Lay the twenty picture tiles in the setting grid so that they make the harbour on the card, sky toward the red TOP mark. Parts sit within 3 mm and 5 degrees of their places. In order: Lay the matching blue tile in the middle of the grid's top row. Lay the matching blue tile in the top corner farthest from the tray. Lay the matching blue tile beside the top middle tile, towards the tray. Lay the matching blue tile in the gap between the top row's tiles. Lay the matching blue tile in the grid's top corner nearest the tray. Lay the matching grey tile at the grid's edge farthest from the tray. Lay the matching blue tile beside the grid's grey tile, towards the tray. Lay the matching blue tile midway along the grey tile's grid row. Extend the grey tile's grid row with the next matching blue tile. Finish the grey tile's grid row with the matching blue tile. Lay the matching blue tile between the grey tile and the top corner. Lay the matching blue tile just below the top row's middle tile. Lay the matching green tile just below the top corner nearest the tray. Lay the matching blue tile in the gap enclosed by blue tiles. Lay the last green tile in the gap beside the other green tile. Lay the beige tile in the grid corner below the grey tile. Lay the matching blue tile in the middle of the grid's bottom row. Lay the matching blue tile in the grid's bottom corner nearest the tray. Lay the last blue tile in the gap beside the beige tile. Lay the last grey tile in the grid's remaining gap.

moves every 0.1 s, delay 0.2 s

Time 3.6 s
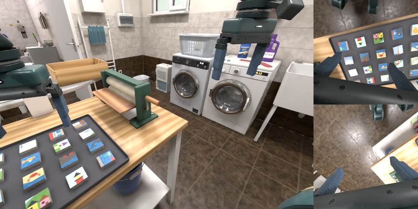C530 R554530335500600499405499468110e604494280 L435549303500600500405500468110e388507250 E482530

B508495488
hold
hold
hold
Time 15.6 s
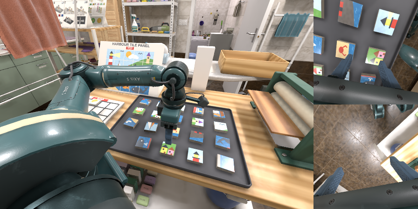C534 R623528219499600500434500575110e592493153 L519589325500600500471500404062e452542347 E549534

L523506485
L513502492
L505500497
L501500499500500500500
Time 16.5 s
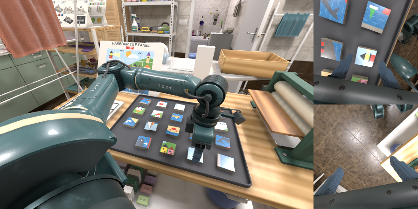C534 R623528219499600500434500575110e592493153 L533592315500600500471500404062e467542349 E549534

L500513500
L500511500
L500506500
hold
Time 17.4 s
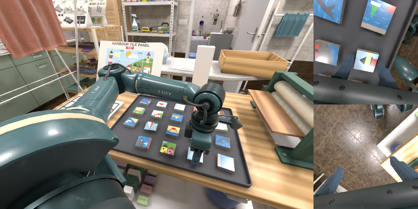C534 R623528219499600500434500575110e592493153 L533597315500600500471500404049e466545349 E549534

hold
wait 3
L498491501
L493482504
L480477513
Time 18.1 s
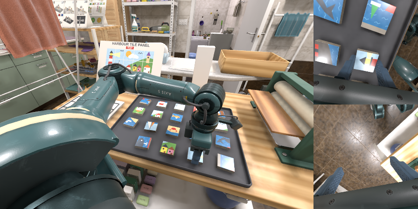C534 R623528219499600500434500575110e592493153 L533597315500600500471500404047e466544349 E549534

L465477522
L453483529500500500500
L447491533
L444497535
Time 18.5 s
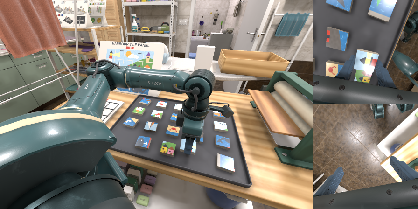C534 R623528219499600500434500575110e592493153 L522587322500600500471500404047e448542347 E549534

L444499535
L443499535
L443500535
L445501534501500500500
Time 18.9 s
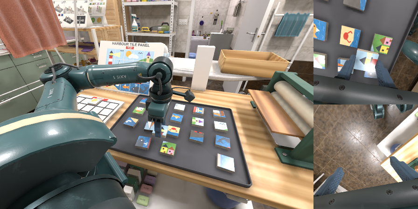C534 R623528219499600500434499575110e592493153 L498586337500600500471500404047e421543334 E549534

L444500535e465503465
L444500536e473503469
L445500535e479502474
L444500536e485501478
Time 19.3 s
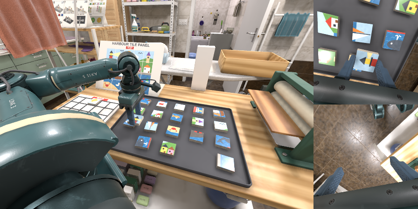C534 R623528219499600500434499575110e592493154 L474586351501600500471500404047e405543319 E549534

L444500535e489501483
L444500535e493500489
L445500535e498501493
L445500536
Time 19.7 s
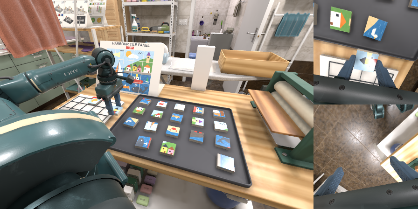C534 R623528219499600500434500575110e592493153 L450586366501600500471500404047e400544311 E549534

L445500536
L444501537
L445503537e509500516
L447505535e514501520
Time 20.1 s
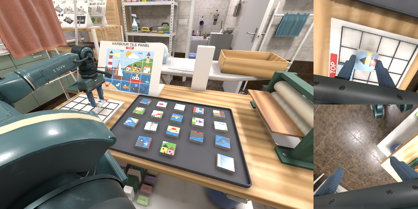C534 R623528219499600500434500575110e592493153 L426586381501600499472500404047e401543312 E549534

L451506533e519499525
L457506530
L464506526501501501500
L475504519
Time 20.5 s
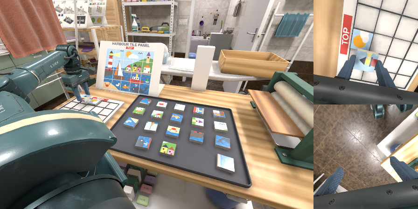C534 R623528219499600500434500575110e592493153 L405588393501600499472499404047e406543319 E549534

L487502511
L496501506
L500500503
hold
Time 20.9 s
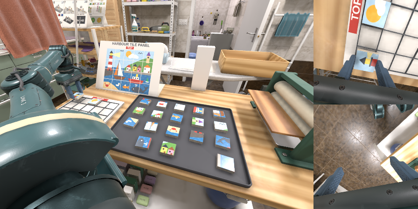C534 R623528219499600500434500575110e592493153 L393590400501600500471500404047e416542330 E549534

hold
L501504500
L501509499499499500500
L500511499
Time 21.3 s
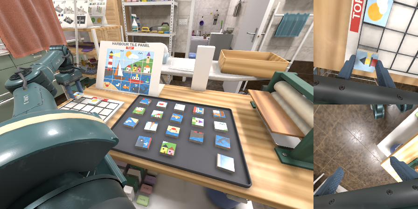C534 R623528219499600500434500575110e592493153 L394590401500600500471500404047e416542330 E549534

L501510500
L500507500
L500504500500500500510
L500502500500500500507
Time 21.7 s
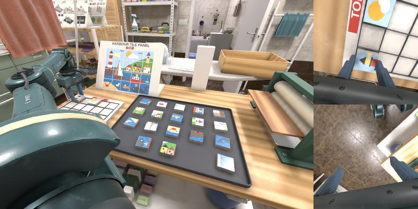C534 R623528219499600500434500575110e592493153 L394594401500600499471499404047e416543330 E549534

hold
hold
hold
hold
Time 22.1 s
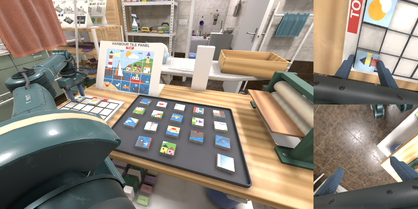C534 R623528219499600500434500575110e592493153 L394595401500600499472499404054e416543330 E549534

L500493500
L501486499500500500508
L507484498
L515484496
L529487491
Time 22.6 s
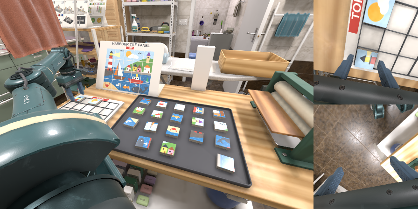C534 R623528219499600500434500575110e592493153 L395591400500600499472499404062e415542329 E549534

L542491486
L554495483e484503483
L561498481e489503488
L564500480e494502494
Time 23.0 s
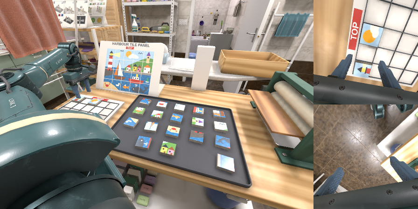C534 R623528219499600500434500575110e592493154 L411586396499600500472499404062e408542322 E549534

L565500480e499501499
L565500481e504501506
L564500481499499499500e508501510
L565501480
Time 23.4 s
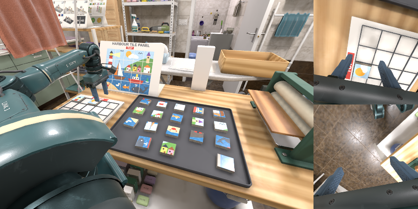C534 R623528219499600500434500575110e592493153 L438586388499600500472500404062e407543321 E549534

L565501481
L565500481
L564500481
L564500481
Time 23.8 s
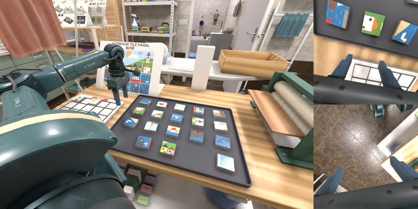C534 R623528219499600500434500575110e592493153 L466586380500600500472500404062e414543328 E549534

L564500481
L563500481
Re500500499 L563500481500499500500e541497524
L564500481
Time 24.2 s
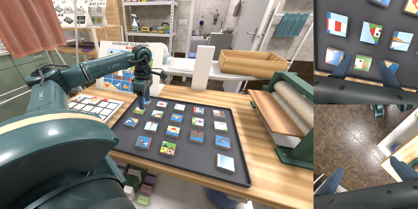C534 R623528219499600500434500575110e592493153 L493586372500600500472500404062e428543338 E549534

L564499481
L564500481
L563500482
L563502481500499499500
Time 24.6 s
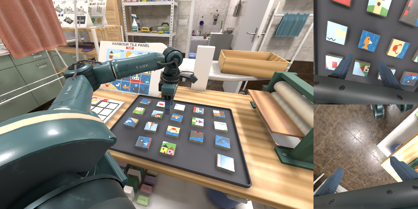C534 R623528219499600500434500575110e592493153 L518586365499600500473500404062e443542345 E549534

L564504481
L563507482e560499499
Re501499499 L563511482e559499494
L552511485
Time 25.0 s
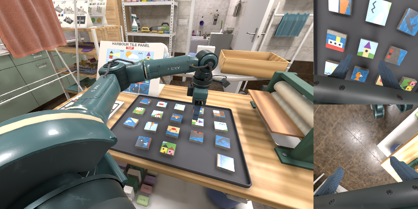C534 R623528219499600500434500575110e592493153 L548588356500600500474500403062e475543349 E549534

L541510488
L526505493
L514502496
L506500499
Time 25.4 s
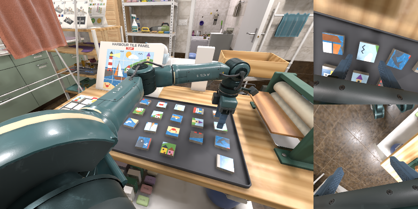C534 R623529219499600500434500575110e592493153 L566592350500600500474500403062e492543345 E549534

hold
hold
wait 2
L498507500
L497513500500499500492
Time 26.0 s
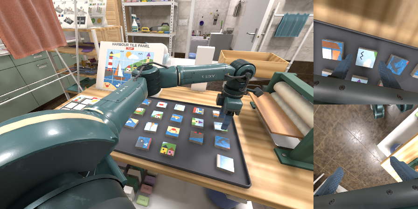C534 R623529219499600500434500575110e592493153 L568592350500600500474500403062e493543344 E549534

L498514500
L499511500
L500507500
hold
